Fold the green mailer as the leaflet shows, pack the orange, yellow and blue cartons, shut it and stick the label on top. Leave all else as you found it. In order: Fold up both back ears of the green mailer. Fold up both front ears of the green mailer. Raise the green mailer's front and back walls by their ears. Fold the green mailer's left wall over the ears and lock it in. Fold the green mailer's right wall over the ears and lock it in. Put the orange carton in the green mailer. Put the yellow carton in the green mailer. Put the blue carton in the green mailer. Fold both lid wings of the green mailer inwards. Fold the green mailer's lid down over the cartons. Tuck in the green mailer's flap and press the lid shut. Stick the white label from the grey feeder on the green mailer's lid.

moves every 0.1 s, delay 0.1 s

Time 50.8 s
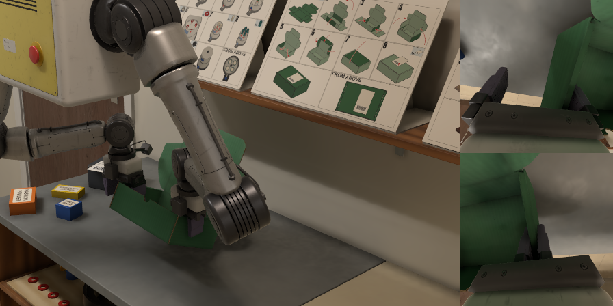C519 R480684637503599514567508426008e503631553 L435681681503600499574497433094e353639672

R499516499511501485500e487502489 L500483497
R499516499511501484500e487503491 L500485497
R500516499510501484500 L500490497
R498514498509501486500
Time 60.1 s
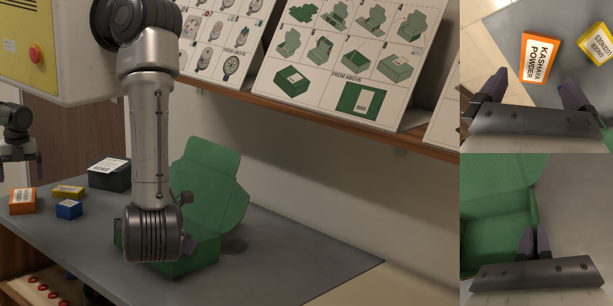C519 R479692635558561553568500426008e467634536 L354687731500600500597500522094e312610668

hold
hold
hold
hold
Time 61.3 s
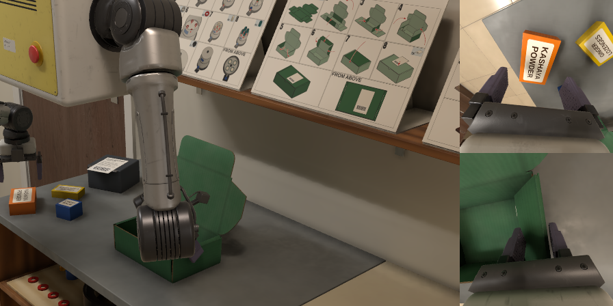C519 R479696637538586535568500427044e473636541 L354687731500600500597500522094e312610668

R501513504487500514500e514507521
R501512504486500514497
R502511503487500514500
R502509503489500512500
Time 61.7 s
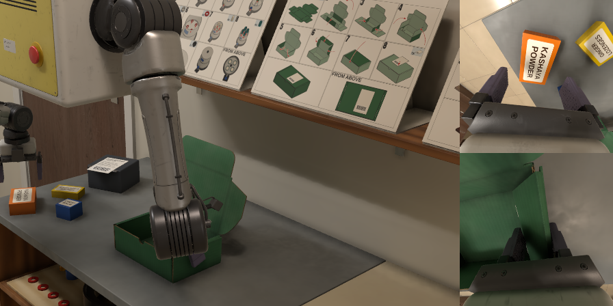C519 R479701638519597517568500427044e478639550 L354688731500600500597500522094e312610668

R501507502491500510500
R501506502492500508497
R501505502493500507490
R503503499495500505490
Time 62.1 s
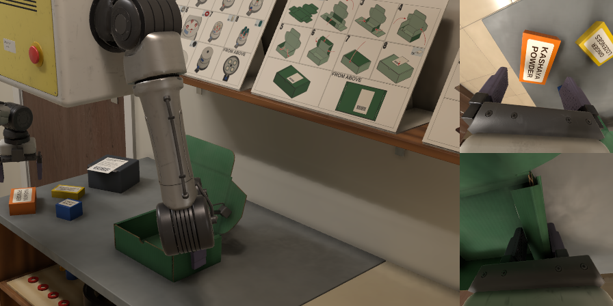C519 R480704639505600505568500427034e481640557 L354687731500600500597500522094e312610668

R504500496497500503490
R505499494499500501490
R505498495500500500490
R503498496500500500491
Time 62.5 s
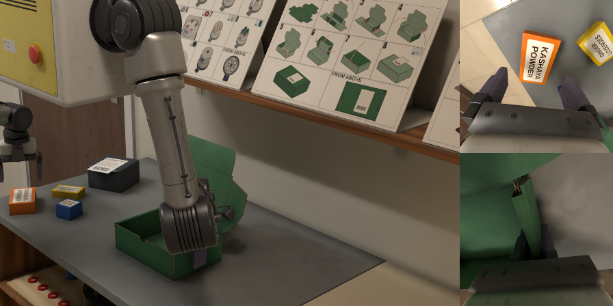C519 R481705638501600501568500427014e482640558 L354687731500600500597500522094e312610668

R502499498500500500494
R501500499500500500495
hold
hold
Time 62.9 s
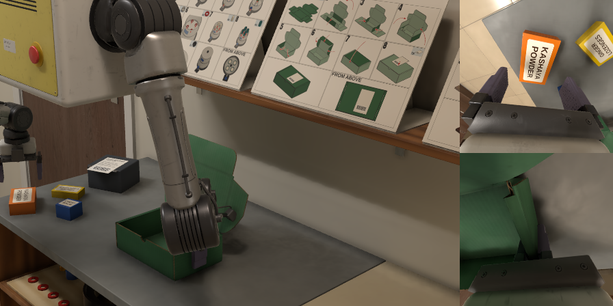C519 R482704637501600501568500427008e483640557 L354687731500600500597500522094e312610668

hold
R499503500
R499507500500500500504
R500510500
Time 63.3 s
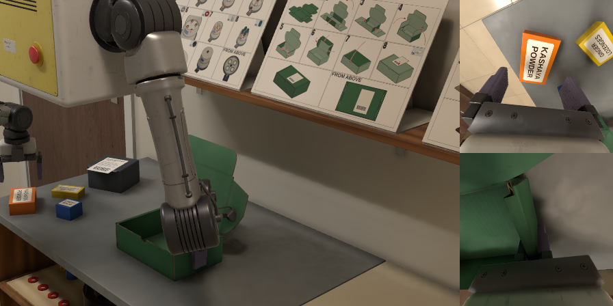C519 R482705637502600501568500427008e483640557 L354687731500600500597500522094e312610668

R500513500
R500516500
R500513500500500500496
R500513501
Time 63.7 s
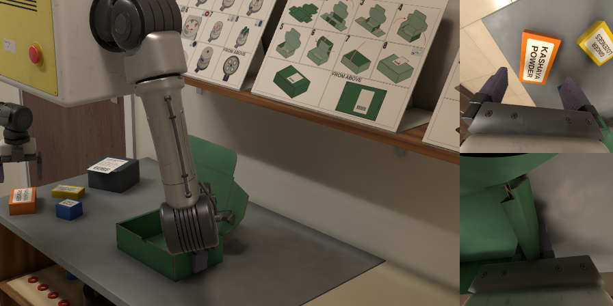C519 R482707637501600501568500427013e483640558 L354688730500600500597500522094e312610668

R500513501
R500513501
R500513501501500499514
hold
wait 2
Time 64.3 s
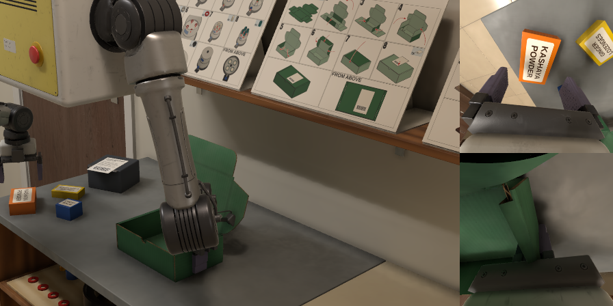C519 R482707637501600501568500427012e482640558 L354688730500600500597500522094e312610668

L499499501
hold
R501513500500500498500
R503512498495500494500
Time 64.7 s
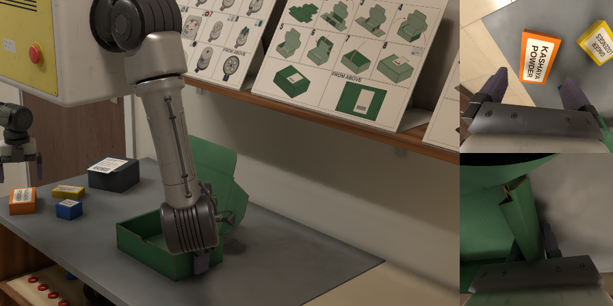C519 R482707637500600501568501427026e483640558 L354688730500600500597500522094e312610668

R505511496491501490500
R505512497494501491500
hold
R501512500499500497500
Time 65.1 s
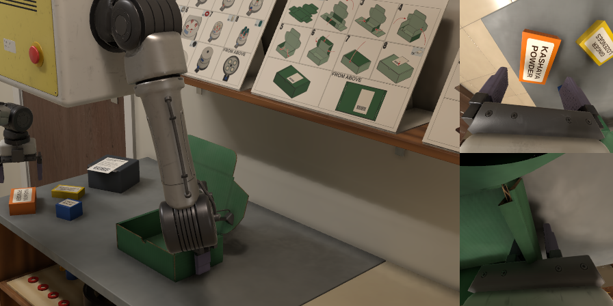C519 R483707636507599493568490427026e482641560 L354688730500600500597500522094e312610668

R500511501500500498508
R498502503505500502500
R496494505509501506500
R497493504508501505500
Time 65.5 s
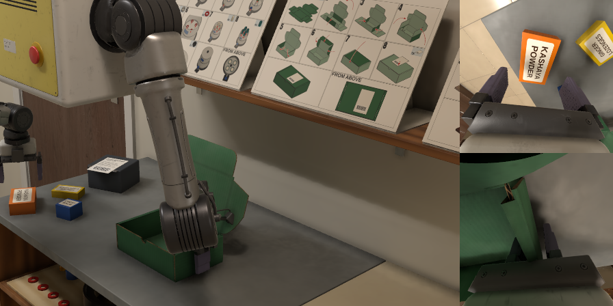C519 R482706636504600496568495427026e482641559 L354688731500600500597500522094e312610668

Re504497496
R501499500
R501500501500500499497
hold
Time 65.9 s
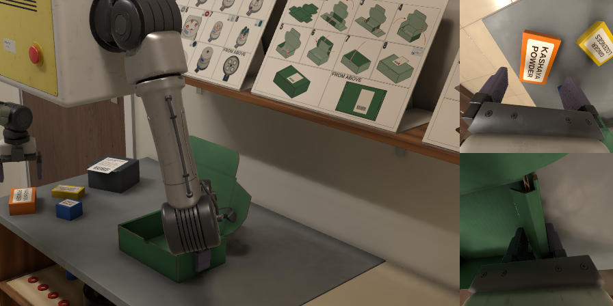C519 R482705637501600501568500427034e483640557 L354687731500600500597500522094e311610668

R500500500500500500509
hold
R500500500500500500490
hold
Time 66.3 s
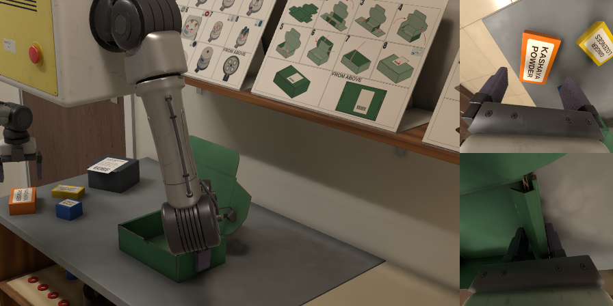C519 R482705637501600501568500427034e483640557 L354687731500600500597500522094e312610668

hold
hold
R500500500500500500509
hold
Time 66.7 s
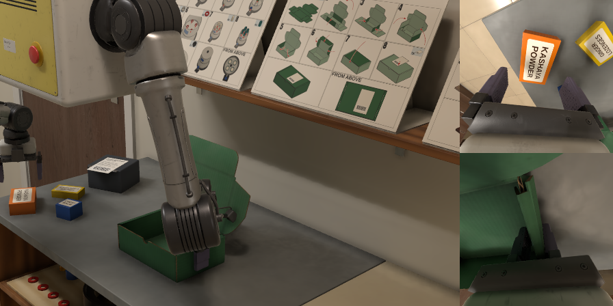C519 R482705637501600501568500427024e483640557 L354687731500600500597500522094e312610668

hold
hold
R506500500500499500466
R510500500
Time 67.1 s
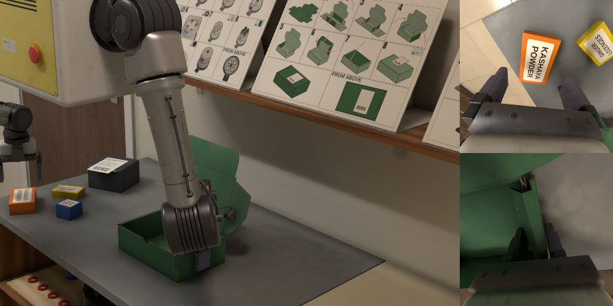C519 R482705637501600501568500427034e483640557 L354687731500600500597500522094e312610668

R510500500
hold
R500500500500500500490
hold
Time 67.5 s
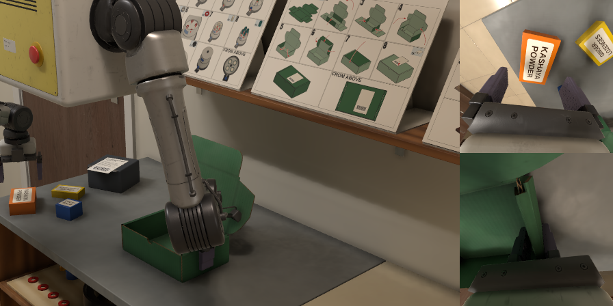C519 R485705637501600502569501427018e485639557 L354688731500600500597500522094e312610668

R500500500500500500495
hold
R500503501
R500506500
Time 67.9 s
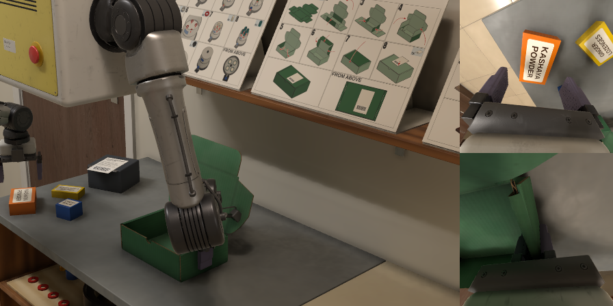C519 R485705637501600502569500427015e485639557 L354688731500600500597500522094e312610668

R499509500
R499512500
R499512501500500500500
R499514501
